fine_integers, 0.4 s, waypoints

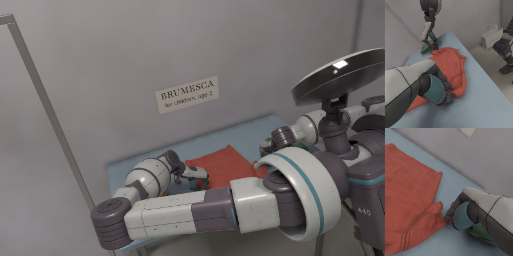R 603 -122 23, 0 0 -100, 98 -21 0, 0, tips 18 58 152, 29 64 155, 5 61 155. L 603 251 26, -1 -1 -100, -1 100 -1, 0, tips 21 -46 154, 30 -64 155, 6 -61 153. Base. Camera -385 609 1030, 80 -30 -53, -42 -90 -13
60318,-12240,2307,24443,19712,-44,0,1792,5782,15159,2878,6406,15451,520,6086,15485,60336,25149,2551,173,-31342,137,0,2059,-4599,15418,2965,-6382,15528,624,-6128,15301,0,0,0

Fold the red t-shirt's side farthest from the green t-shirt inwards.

58831,-12008,2427,23829,20431,-41,0,2579,8586,13844,2894,4261,14441,691,4932,14856,61413,26433,2700,-725,-31336,158,0,2532,-8370,13749,2844,-3907,14415,683,-5290,14830,43,2,0
